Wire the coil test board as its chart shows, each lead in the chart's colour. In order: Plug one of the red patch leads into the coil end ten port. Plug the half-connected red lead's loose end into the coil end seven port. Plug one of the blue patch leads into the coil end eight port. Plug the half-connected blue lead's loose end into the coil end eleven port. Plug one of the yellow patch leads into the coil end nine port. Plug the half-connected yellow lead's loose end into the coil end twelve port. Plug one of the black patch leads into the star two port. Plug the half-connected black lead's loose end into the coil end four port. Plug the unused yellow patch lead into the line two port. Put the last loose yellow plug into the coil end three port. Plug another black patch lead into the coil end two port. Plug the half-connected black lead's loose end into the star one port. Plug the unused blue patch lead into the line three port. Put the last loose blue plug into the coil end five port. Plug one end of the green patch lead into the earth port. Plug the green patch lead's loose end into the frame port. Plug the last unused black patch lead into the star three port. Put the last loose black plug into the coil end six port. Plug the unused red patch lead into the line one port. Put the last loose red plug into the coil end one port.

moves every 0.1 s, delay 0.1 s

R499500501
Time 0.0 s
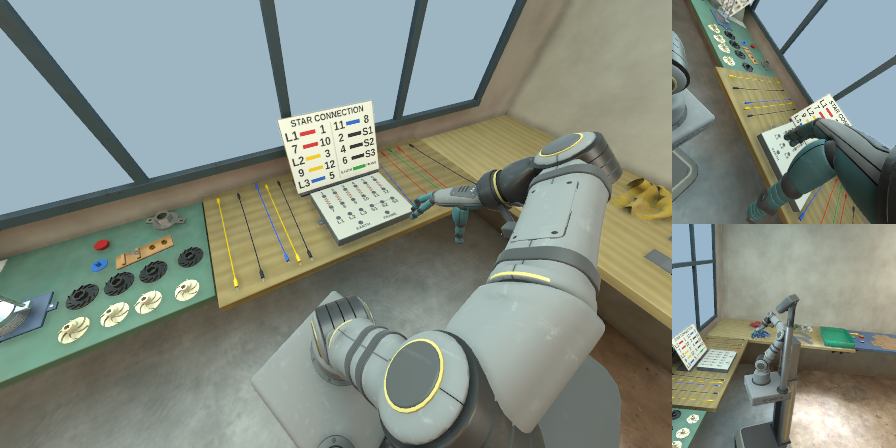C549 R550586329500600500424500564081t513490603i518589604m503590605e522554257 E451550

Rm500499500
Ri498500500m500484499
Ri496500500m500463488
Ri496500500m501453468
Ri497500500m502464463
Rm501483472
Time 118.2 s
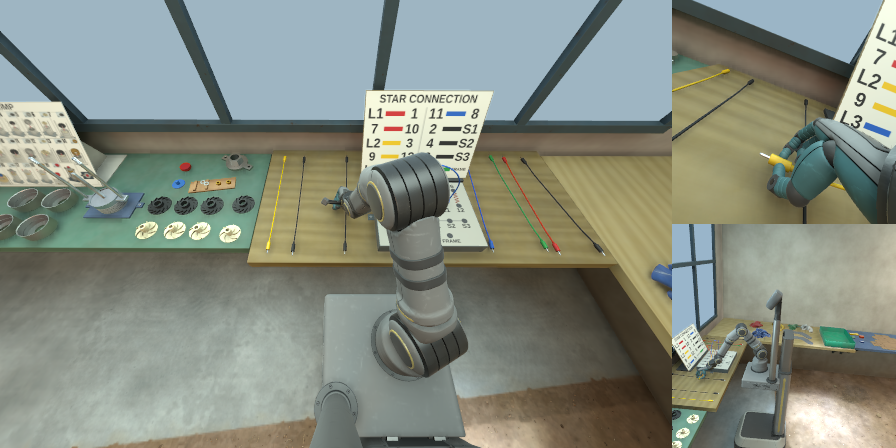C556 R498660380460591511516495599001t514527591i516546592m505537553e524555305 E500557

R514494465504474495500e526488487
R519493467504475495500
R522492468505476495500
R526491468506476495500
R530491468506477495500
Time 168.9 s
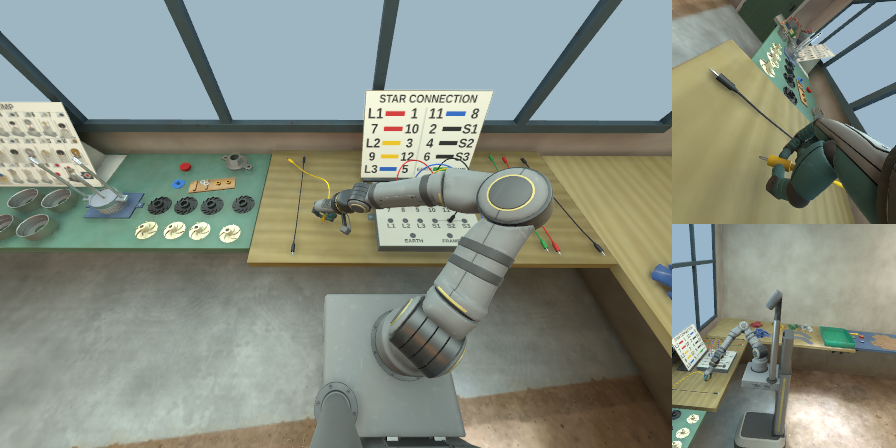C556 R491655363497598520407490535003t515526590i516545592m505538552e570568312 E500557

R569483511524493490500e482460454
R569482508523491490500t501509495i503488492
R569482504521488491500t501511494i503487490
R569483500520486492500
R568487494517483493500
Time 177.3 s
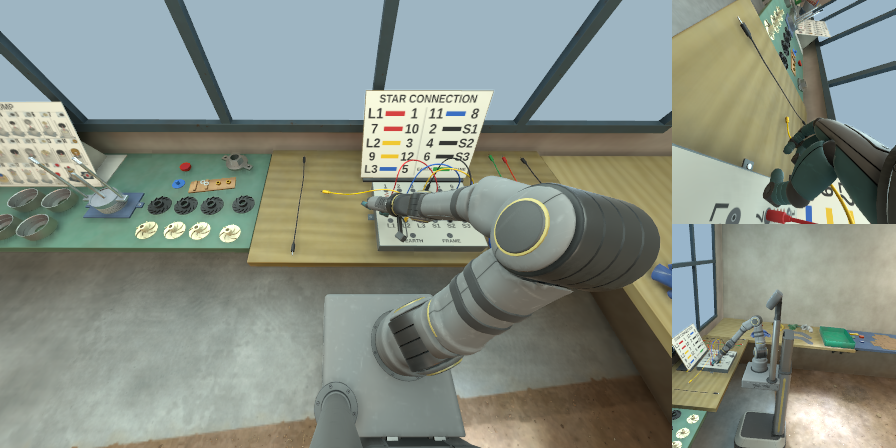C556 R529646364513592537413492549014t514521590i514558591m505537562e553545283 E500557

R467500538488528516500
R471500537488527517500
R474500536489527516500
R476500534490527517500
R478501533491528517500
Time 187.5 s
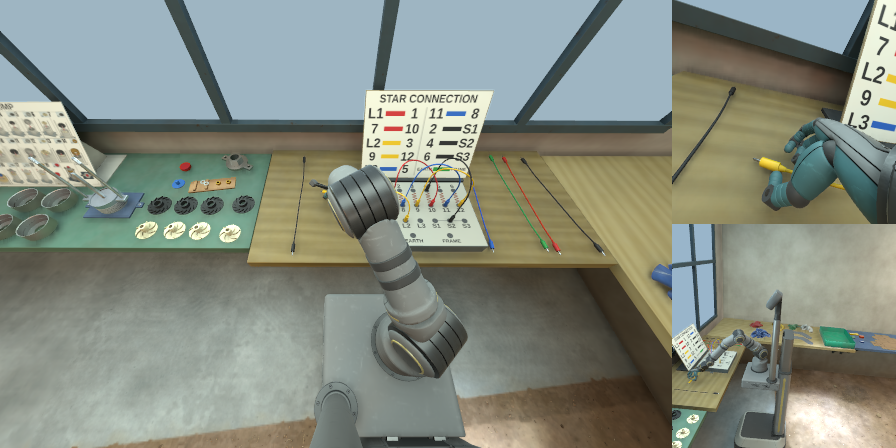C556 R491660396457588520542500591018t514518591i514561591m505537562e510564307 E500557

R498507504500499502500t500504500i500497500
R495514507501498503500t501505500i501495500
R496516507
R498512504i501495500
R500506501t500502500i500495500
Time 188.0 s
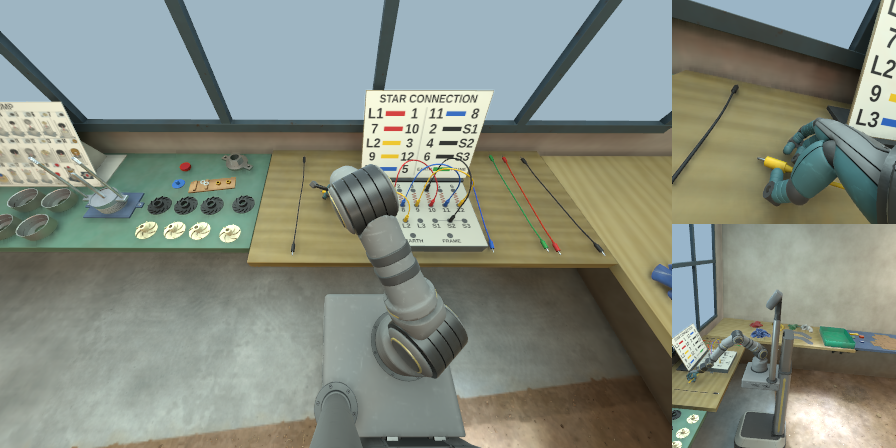C556 R490664397455587520540500592012t514522591i515557592m505537562e510567311 E500557

Ri500495500
Rt500502500i500495500
Rt500503500i501495500
Rt500504500i501495500
Ri501495500
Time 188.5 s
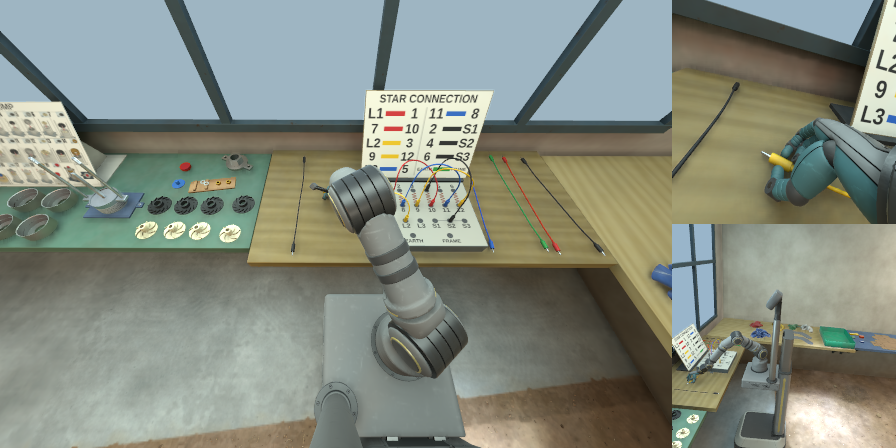C556 R489665398455587520540500592006t515525591i515550592m505537562e510568311 E500557

Rt500499500i500499500
Rt500503498i500496498m500500499
Rt501507496i501493495m500500497
Rt501511495i502491494
Rt500506497i501494496m500500497
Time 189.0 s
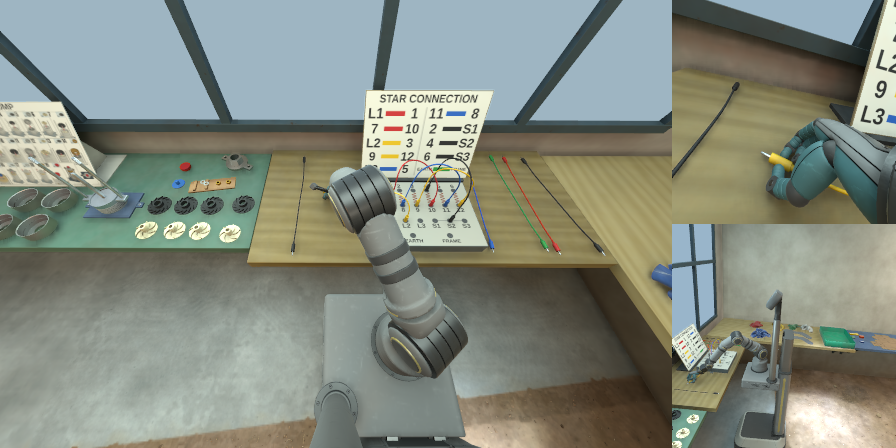C556 R489666398455587520540500592003t515526590i516547591m505537561e510568311 E500557

Ri501494498m500500497
R501496500t501504499i500495499
R501492500m500500497
R501489500i501495497
R501489501m500500498
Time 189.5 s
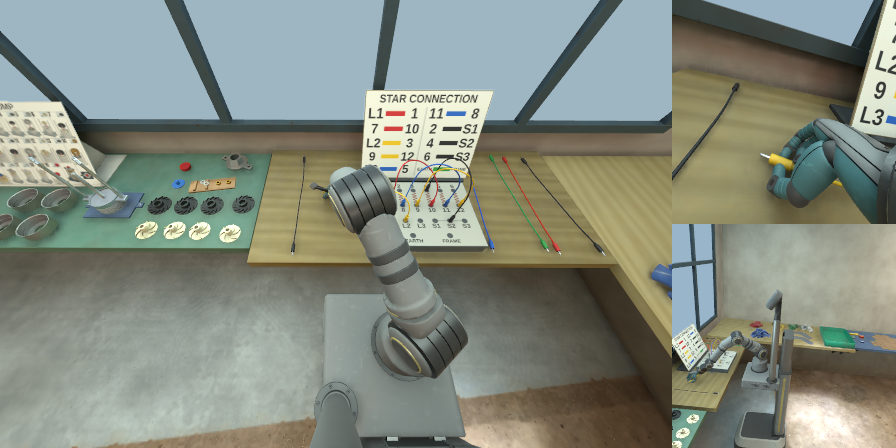C556 R490665398455587520540500592002t514527590i516546592m505537557e510567311 E500557

Rm500500498
R501496501
hold
Rm500501499
hold
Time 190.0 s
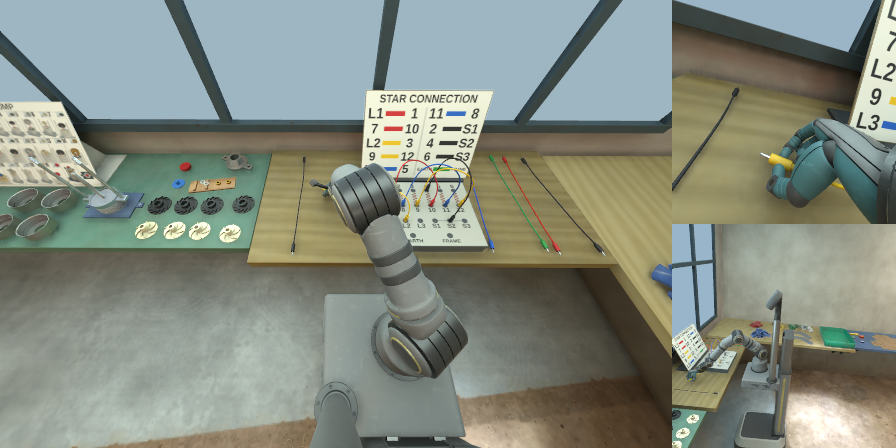C556 R490662398455587520540500592003t515526590i516546592m505537553e511566310 E500557

R501499500t501506498m500501499
R504497499499499499500i501494497
R509495498497498498500t501507497
R519491497494496494500
R529486495490494490500
R542480494486493485500
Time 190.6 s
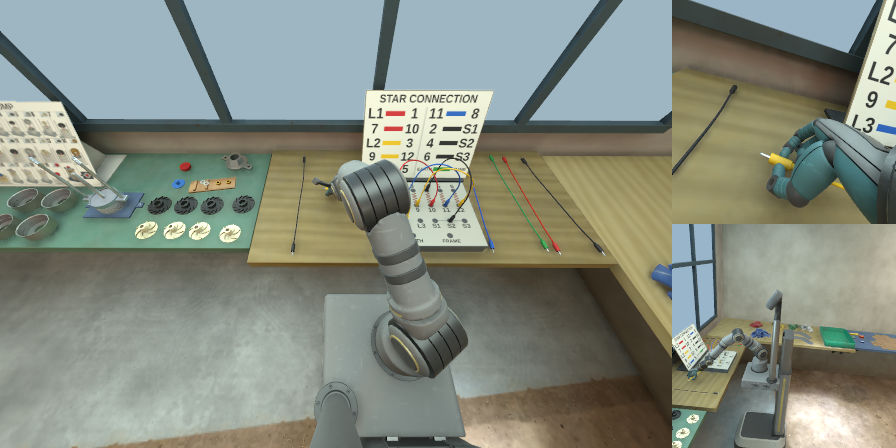C556 R493660397458590515537502593003t515527590i516546592m505538553e514564310 E500557

R553477494484493480500e535483496
R560476495483495476500t501508497i501493495
R564476495483497473500t501509496i501491494
R564476496485501471500t502510496i502490494
R564477497487505471500t502512495i502489493
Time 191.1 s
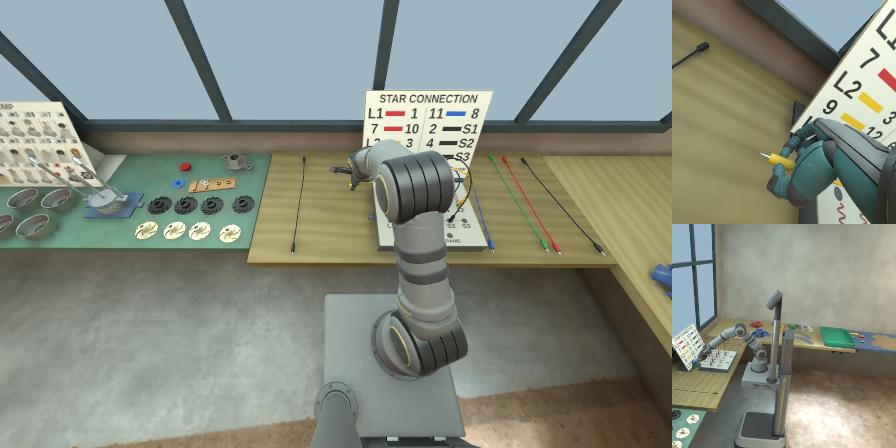C556 R518651394489599490533513594002t514527590i517546591m505538553e526558309 E500557

R563479499489510471500t502513494i502488492
R564482500490513471500
R564488501491515471500
R563494501491516472500
R560502501491516474500
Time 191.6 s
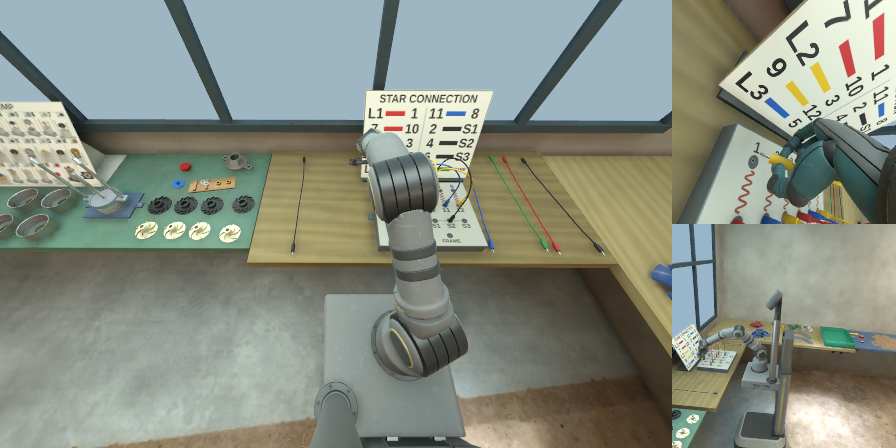C556 R547643393528592473552509585002t515527590i516546591m505538553e524560311 E500557

R555508500490514476500
R545511499490511480500
R534512499491508485500
R521510499494505490500t502509496i501491495
R513507500496503494500t501505498i500494497
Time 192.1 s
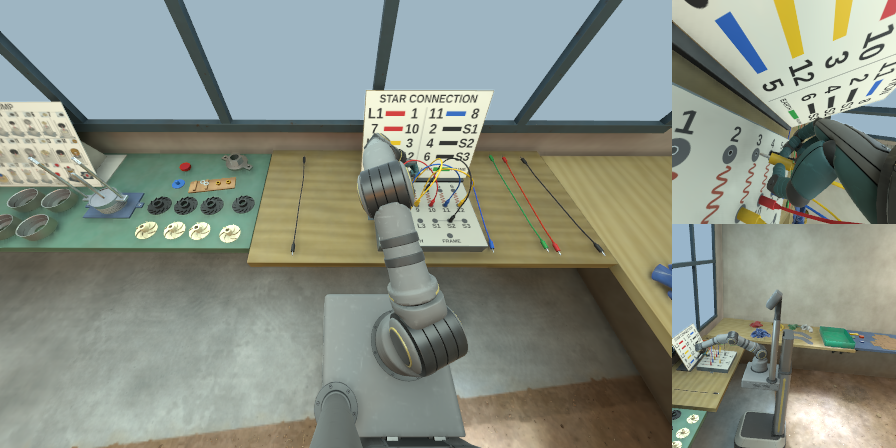C556 R568646393548575454568501573002t515527590i516546591m505538553e522574322 E500557

R506503500
Ri500494496
Rt501506498
hold
hold
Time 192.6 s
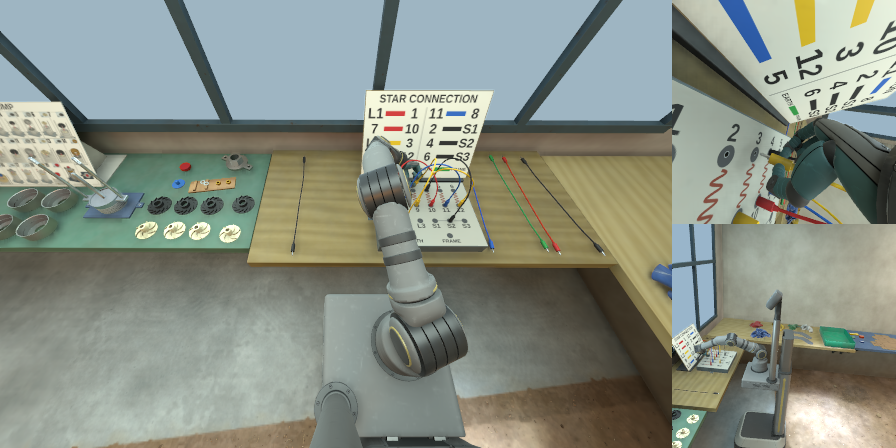C556 R570647393550572451570500572003t515527590i516546591m505538553e522578324 E500557

R503501499
R504503498
R505504498
R503504499
R502504500
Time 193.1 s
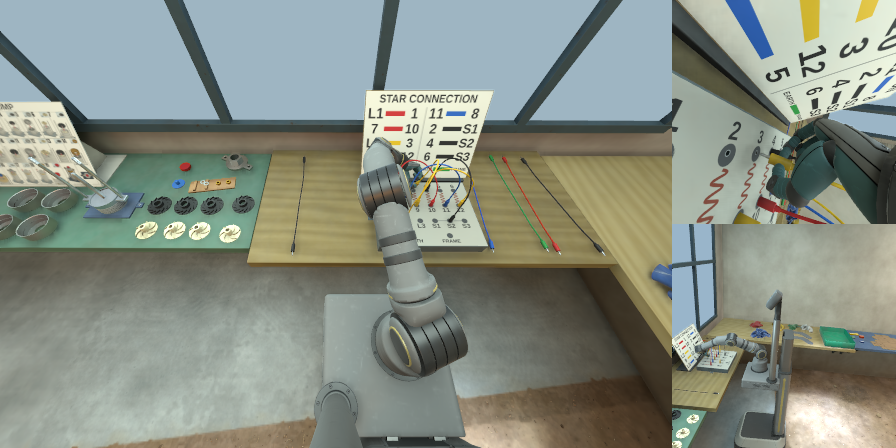C556 R571648392550572451570500572003t515527590i516546591m505538553e522578324 E500557

R501504500
R500504500
R500504500
R499503501
R499502502
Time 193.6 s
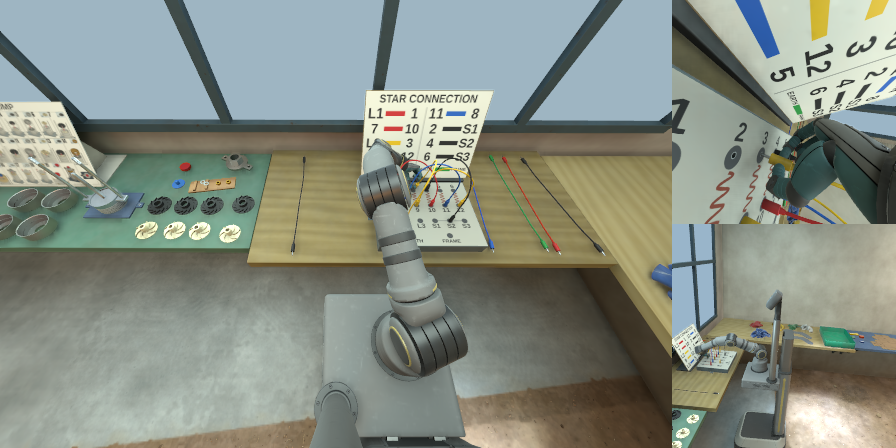C556 R572650392550572452570500572003t515527590i516546591m505538553e522579325 E500557

R498501502
R498501502t502507497
Rt502509497i501492496
Rt502510496i501491495
Rt502511495i501489493
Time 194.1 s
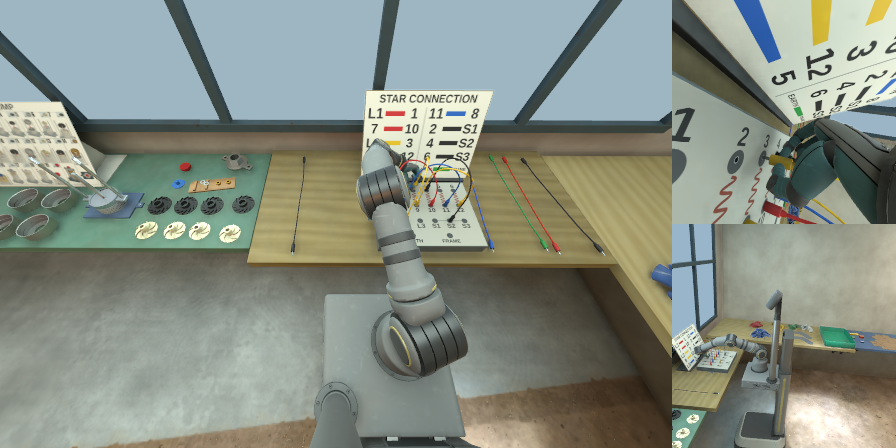C556 R571650393550572452570500572002t515527590i517546592m505538553e522580325 E500557

Rt502512494i501488492
Rt503513494i502487491
Rt503514493i502486490
R499503499t503519489i503482486
R498506499
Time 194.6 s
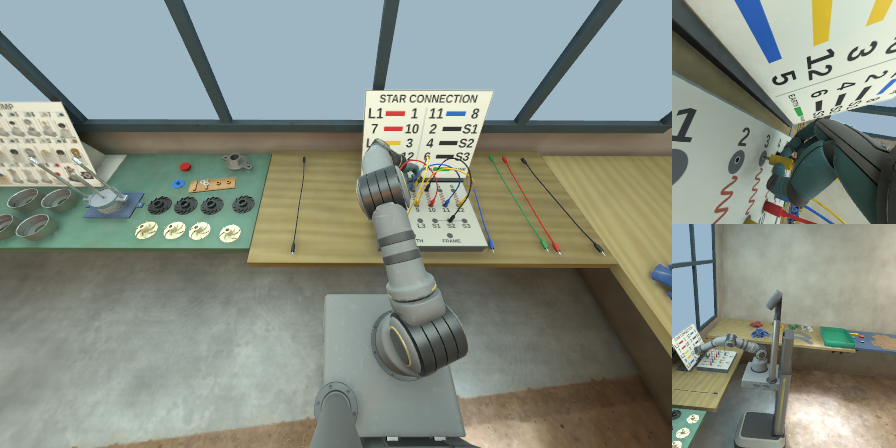C556 R571650393550572452570500572002t515527590i516546591m505538553e522580326 E500557

R498509500t503520489i504481486
R499512501
R499510501
R497509501
R496508499
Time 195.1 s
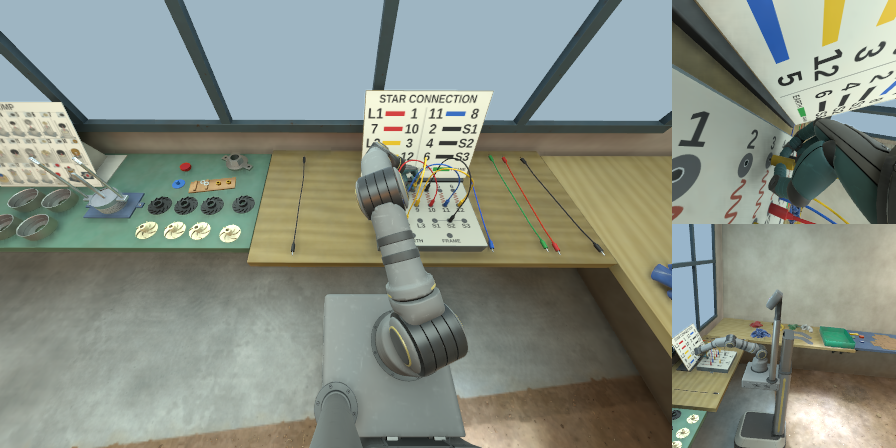C556 R570652393550572452570500572001t513528590i516547592m505538553e521582326 E500557

R496508497
R498506496
R501506497
R501507498
R500508499i505480484
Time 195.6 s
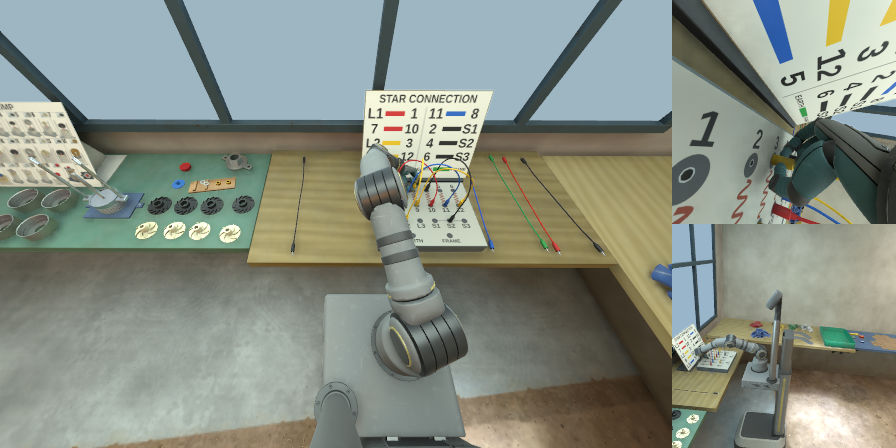C556 R570653393550572452570499572001t514529590i515547592m506538552e521582326 E500557

R499508500
hold
hold
R499504499
R499501499
R499499499
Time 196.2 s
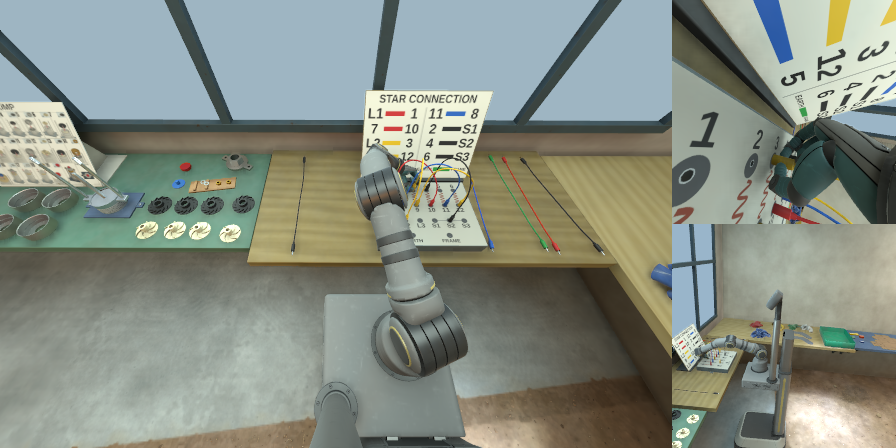C556 R570653393550572452570499572001t513529590i515547592m506538552e521582327 E500557

R499498499
hold
Rt503519488i505480485
hold
hold
R499498500t501510495i502489494
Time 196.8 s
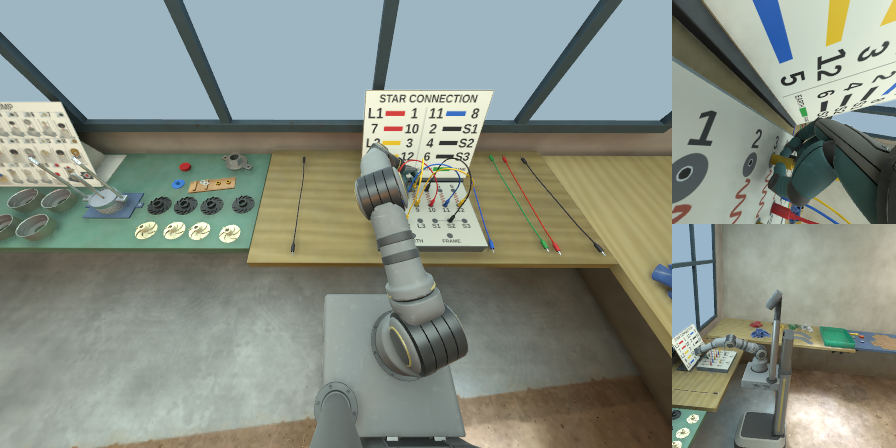C556 R570653393550572452570500572001t514529590i515547593m506538552e521581326 E500557

Rt501500500i500499500
R498498501t500499500i499500500
Rt500498500i499501499
R499498501t500498500i500501499
R499497501t500497500i500502499
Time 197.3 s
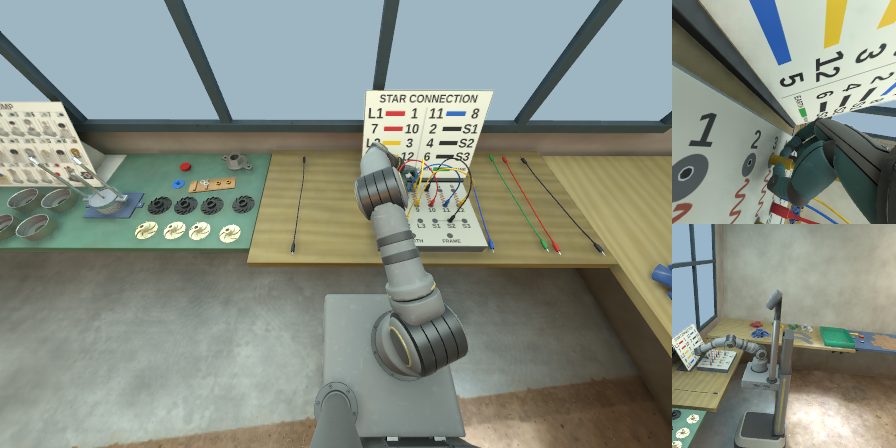C556 R570653393550572451570500572004t514527591i515550594m506538553e521581326 E500557

R498496502t499492501i498509498m500499503
R497495503t500494500i499509498m500498506
R495492505t500497500i499506499m500499507
R491488508500499500500m500500506
R484487511502496502500m500500504
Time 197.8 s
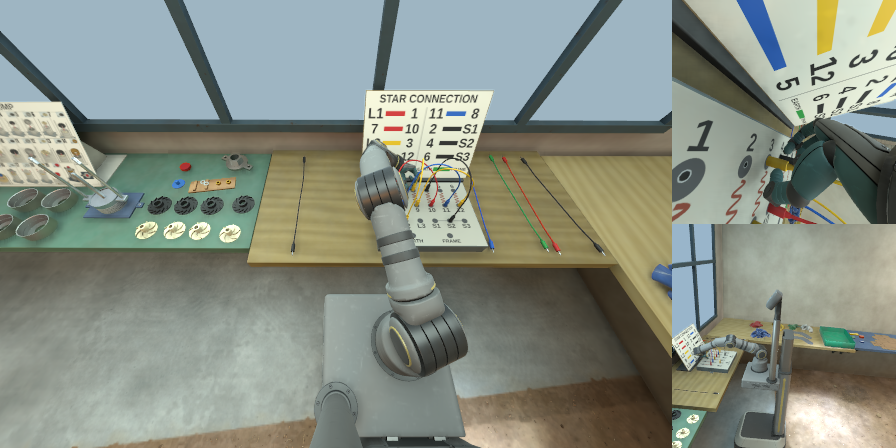C556 R568651394550572452570500572014t514521591i514558591m506536558e521581326 E500557

R477487512505492504500i500499500
R468491512509486507500
R460496511512480509500m500500501
R453500509513475512500
R449503506514472515500
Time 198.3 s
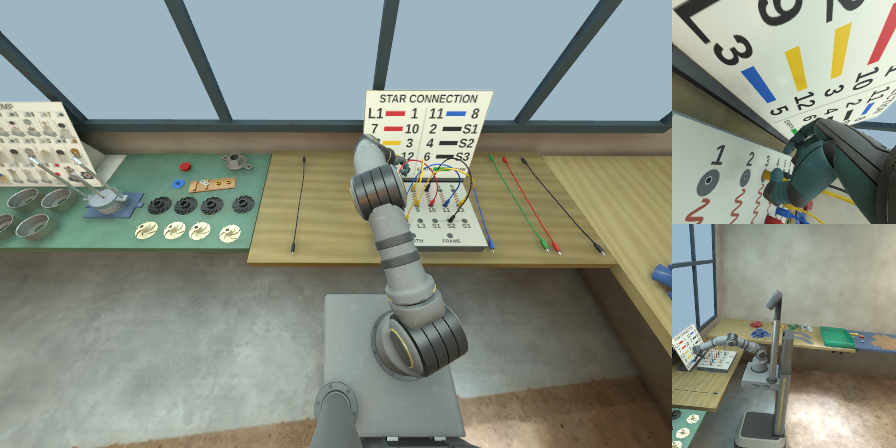C556 R557647399551579466558498581013t514521591i514558591m506536562e518575321 E500557

R446505503513471517500
R445507499511470519500
R444507495509470520500
R444508492507469521500
R443509488505469521500
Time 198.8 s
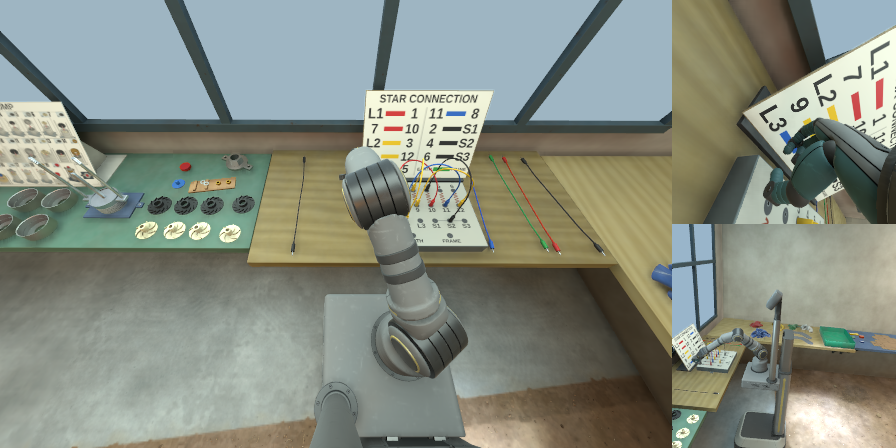C556 R534649401536593501520491598013t514521591i514558591m505536562e515563310 E500557

R442510484503469521500
R441511479500469521500
R440511475497469522500e527492504
R441511471494468521500
R442510467492468520500
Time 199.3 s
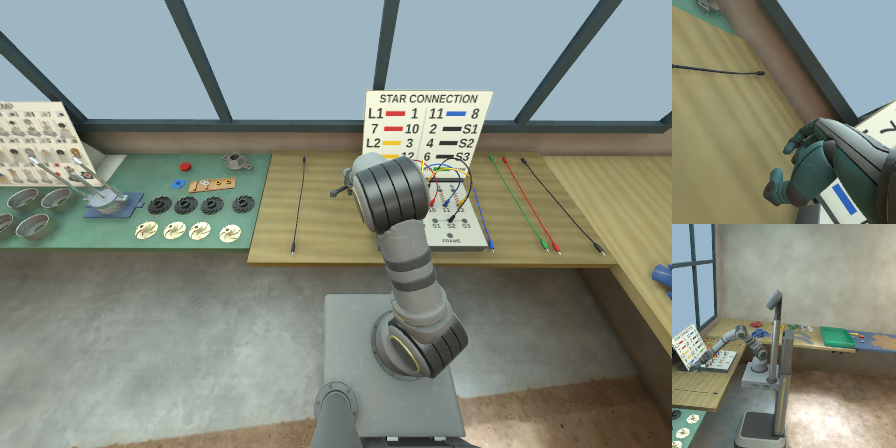C556 R507654394501599513477488597013t514521591i514558591m505536562e519558306 E500557

R445509465490468518500
R448508464488468517500
R452506464486468515500
R456504465484468514500
R460502466484468512500
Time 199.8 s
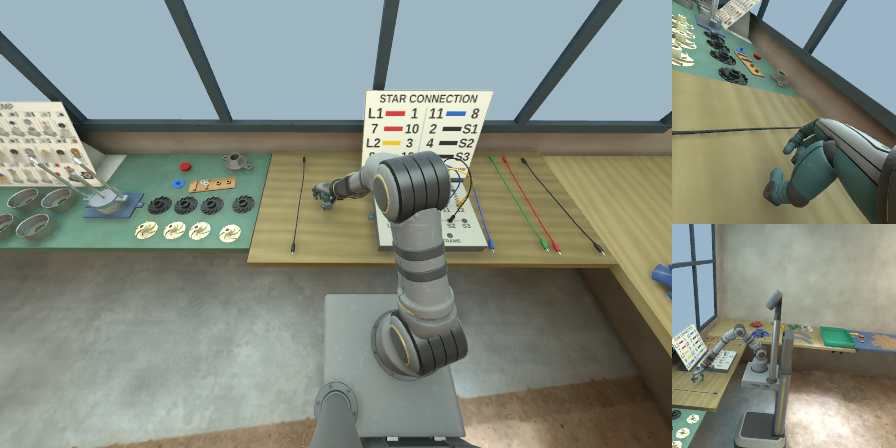C556 R481658378474596491437490577013t514521591i514558591m505536562e526560311 E500557

R462501466483468511500
R465500466483468509500
R468499466482468507500
R470497467482468505500
R472496468483469503500
